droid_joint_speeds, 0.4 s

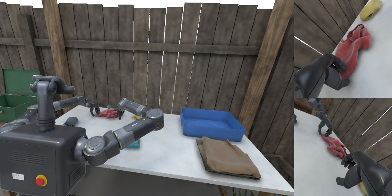R joints 119 49 -102 106 71 -46 40, 604 -143 92, 19 10 -98, 87 45 21, 42, tips 15 19 125, 21 76 125, 4 75 125, -12 75 121, -27 78 110. L joints 99 29 -85 61 88 -48 -4, 733 136 18, 10 -7 -99, -81 57 -12, 29, tips 15 -21 125, 21 -65 125, 4 -64 125, -13 -65 122, -28 -68 109. Torso joints 145. Base. Camera -368 -488 641, 93 11 -35, 13 -99 4

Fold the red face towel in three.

[0.00, 0.00, 0.00, 0.00, 0.00, 0.00, 0.00, 0.56, 0.000, 0.000, 0.000, 0.000, 0.000, 0.000, 0.000, 0.000, 0.000, 0.000, 0.000, 0.000, 0.000, 0.000, 0.000, -0.04, 0.02, 0.02, 0.04, -0.04, 0.13, 0.02, 0.87, -0.001, -0.015, 0.001, 0.000, 0.015, 0.000, 0.000, 0.018, 0.000, 0.000, 0.020, 0.000, 0.000, 0.015, 0.000, 0.000, 0.000, 0.000, 0.000]
